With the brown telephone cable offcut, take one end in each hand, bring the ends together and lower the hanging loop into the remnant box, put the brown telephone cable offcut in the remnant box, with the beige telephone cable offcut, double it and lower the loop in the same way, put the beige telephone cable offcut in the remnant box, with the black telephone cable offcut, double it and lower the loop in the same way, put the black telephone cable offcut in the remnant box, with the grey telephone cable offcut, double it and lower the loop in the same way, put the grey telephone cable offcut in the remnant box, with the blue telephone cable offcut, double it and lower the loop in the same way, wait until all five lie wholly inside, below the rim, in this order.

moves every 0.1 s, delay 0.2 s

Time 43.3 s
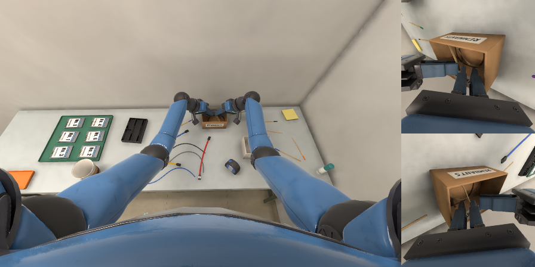C559 R525684394433572520426440470013e559630303 L516684394567571521426561529013e459631304

R505473499497503497507 L494474498497497502508
R509470495496504494500 L490469495496496506500
R512468491494504493500 L487467491494496507500
R515467487492504494500 L485467487492496505500
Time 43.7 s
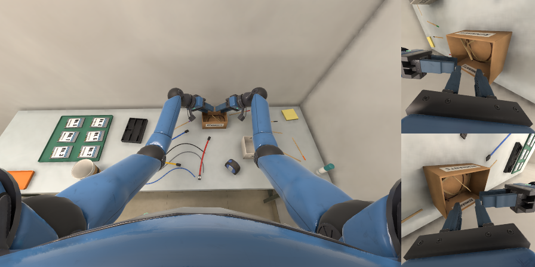C559 R527673394431570519428436474034e560632302 L513673393569569520428564525035e458632302

R516467486491503496504 L484468485491496503503
R514475488492502498500 L487475487492496502500
R509483492495502499500 L492483491494498502500
R504491496 L496492496
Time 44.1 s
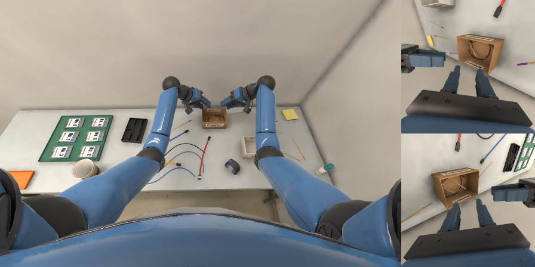C559 R534659388438577515422440485038e562631302 L507659388563576517422561513038e457633302

R501497499499500500500
hold
L500500499
hold
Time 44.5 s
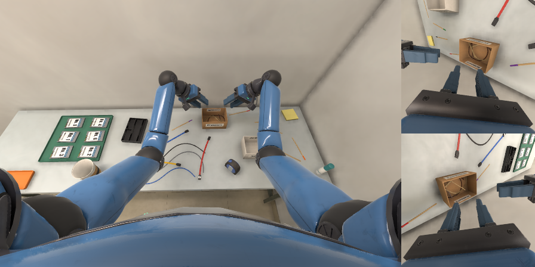C559 R535656387438578513421440489038e562631302 L505656387562577514421561510038e456633302

hold
hold
hold
R500499499
hold
